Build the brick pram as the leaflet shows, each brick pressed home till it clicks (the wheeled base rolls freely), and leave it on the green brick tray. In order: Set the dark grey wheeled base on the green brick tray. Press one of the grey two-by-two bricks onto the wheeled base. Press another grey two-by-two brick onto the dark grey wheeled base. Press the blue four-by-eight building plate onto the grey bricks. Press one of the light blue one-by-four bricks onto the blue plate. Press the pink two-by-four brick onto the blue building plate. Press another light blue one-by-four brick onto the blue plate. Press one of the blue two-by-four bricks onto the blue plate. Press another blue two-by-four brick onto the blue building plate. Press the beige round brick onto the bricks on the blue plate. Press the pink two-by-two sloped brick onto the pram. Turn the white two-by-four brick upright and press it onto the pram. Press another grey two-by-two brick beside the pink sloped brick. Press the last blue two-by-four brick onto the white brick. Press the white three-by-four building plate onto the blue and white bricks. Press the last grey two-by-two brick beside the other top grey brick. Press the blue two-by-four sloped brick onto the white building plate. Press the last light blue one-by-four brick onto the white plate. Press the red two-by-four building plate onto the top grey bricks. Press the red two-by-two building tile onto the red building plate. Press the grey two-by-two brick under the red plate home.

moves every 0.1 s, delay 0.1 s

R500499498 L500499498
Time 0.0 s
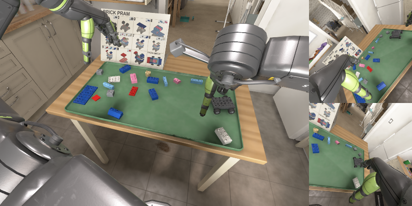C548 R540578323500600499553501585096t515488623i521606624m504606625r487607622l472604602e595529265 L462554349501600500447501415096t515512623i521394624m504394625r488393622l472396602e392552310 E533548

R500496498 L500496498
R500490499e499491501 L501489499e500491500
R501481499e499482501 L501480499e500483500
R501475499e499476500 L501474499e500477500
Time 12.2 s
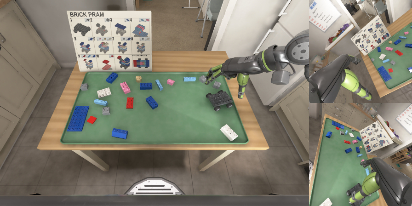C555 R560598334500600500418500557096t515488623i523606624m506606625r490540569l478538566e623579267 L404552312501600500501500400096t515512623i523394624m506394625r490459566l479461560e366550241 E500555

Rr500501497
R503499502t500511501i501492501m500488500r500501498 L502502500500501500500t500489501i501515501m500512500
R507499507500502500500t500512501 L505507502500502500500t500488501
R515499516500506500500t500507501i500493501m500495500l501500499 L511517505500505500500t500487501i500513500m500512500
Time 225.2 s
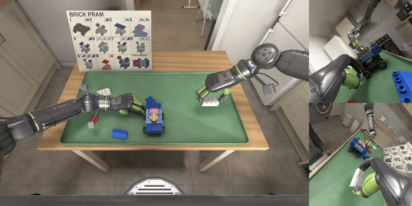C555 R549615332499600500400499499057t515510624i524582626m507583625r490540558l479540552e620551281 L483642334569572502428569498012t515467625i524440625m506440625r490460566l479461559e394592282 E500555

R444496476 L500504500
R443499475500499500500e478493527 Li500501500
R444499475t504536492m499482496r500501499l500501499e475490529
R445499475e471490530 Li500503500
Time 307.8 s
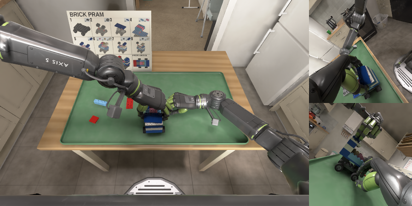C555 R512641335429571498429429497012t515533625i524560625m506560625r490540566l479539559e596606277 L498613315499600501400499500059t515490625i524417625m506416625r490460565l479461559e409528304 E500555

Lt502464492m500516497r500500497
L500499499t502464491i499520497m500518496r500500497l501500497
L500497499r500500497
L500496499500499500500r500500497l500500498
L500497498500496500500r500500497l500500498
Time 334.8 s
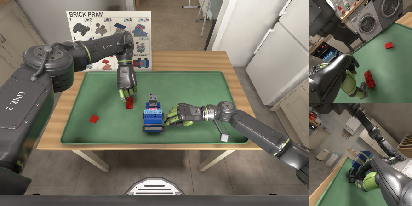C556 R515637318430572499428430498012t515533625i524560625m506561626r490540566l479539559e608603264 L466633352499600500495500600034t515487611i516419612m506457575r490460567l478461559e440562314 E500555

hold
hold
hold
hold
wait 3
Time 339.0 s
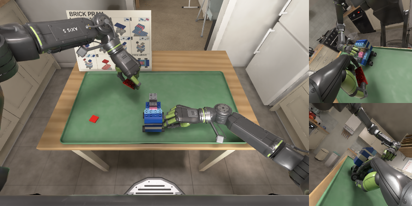C555 R513641319430571499429430498013t515533625i524562626m506560626r490540566l479539559e605606264 L477611349499600500413499550034t516486610i515420611m506455563r490458557l478458552e411545308 E500555

Ri499497499 L538501487500468499500
L537503487500472500500
Ri500497499 L534505488500477500500
L522509492500485500500
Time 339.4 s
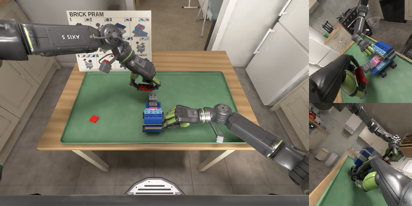C555 R513641319430571499429430498013t515533625i523561625m506560626r490540566l479539559e605606264 L493613344499600500400499508034t516486610i515419612m506455563r490458556l478458551e413538308 E500555

R499503499 L509512496500493500500
Ri500496499 L501508499
hold
Ri499495499 L498499500501500499500
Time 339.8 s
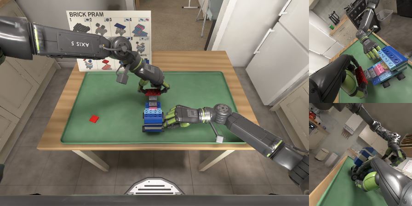C555 R512641319429571499429429498013t515533625i524562626m506560626r490540566l479539559e605606265 L497616343499600500400499498034t516486610i515419612m506455563r490458556l478458551e415538309 E500555

hold
hold
hold
Ri499495499
hold
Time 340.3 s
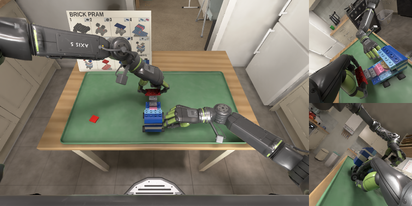C555 R512641319429571499429429498013t515533625i524561626m506560626r490540566l479539559e605606265 L497616343499600501400499498034t516486610i515419612m506455563r490458556l478458551e415538309 E500555

hold
hold
L500500500499502501500
Ri499495498 L501501500498504502500
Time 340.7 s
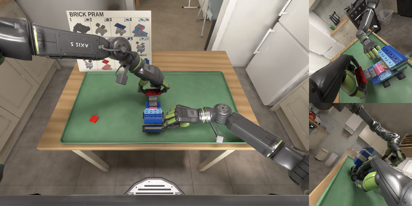C555 R512641319429571499429429498013t515533625i524561626m506560626r490540566l479539559e605606265 L497616343499600500400499498034t516486610i515419612m506455563r490458556l478458551e415539309 E500555

L500502500
hold
L499501499
Ri499494499 L499502499
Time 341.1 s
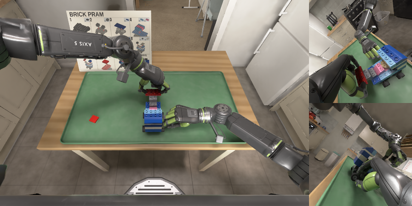C555 R512641319429571499429429498013t515533625i523561625m506560626r490540566l479539559e605606265 L497617343498600499400498501034t516486610i515419612m506455563r490458556l478458551e416539310 E500555

hold
hold
Ri500494498
hold
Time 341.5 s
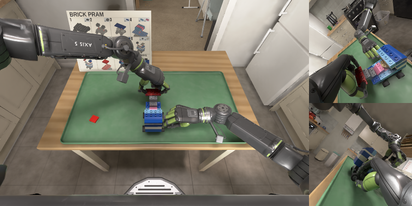C555 R512641319429571499429429498012t515533625i523561626m506560626r490540566l479539559e605606265 L497617344498600499400498501034t516486610i515419612m506455563r490458556l478458551e416540310 E500555

hold
hold
hold
Ri498493498m500500499 L500500501
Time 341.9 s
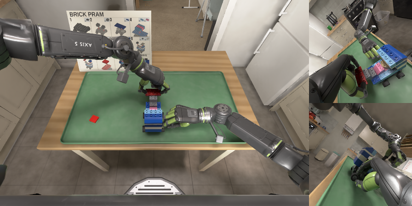C555 R512641319429571499429429498012t515533625i524561625m506560626r490540566l479539559e605606265 L497617344498600499400498501034t516486610i515419612m506455563r490458556l478458551e416540310 E500555

L500500501500501500500
hold
hold
Rm500501501 L500501499
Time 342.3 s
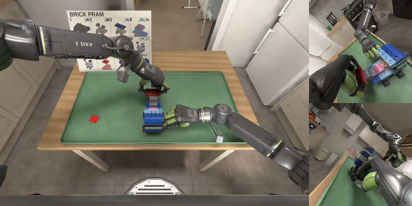C555 R512641319429571499429429498012t515533625i523560625m506560625r490540566l479539559e605606265 L497618344497600499400497502034t516486610i515419612m506455563r490458556l478458551e417540310 E500555

L500503498
L500506496500500501500
L499507495
L499508494500500501500
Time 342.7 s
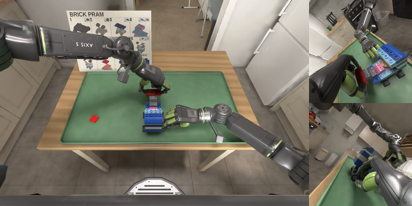C555 R512641319429571499429429498012t515533625i524560625m506560625r490540566l479539559e605606265 L498618344497600499400497502034t514486610i515420611m506455563r490458556l478458551e417540310 E500555

L498508493
Lt503492500i501507499r500499499
L499508495
Lt504496501i500505500r500499500
